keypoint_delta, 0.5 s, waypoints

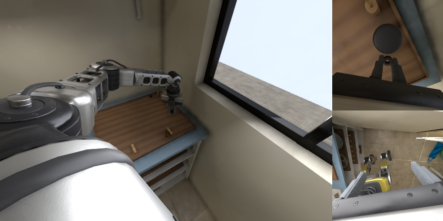R 292 134 -69, 0 100 0, 73 0 -68, 110. L 36 485 506, 0 100 1, 97 0 -26, 20. Base. Head 43 44. Camera 540, 0 69 72, 100 0 0

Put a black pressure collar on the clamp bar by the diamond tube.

R500500500 L320437466491501507508501495 B500500500
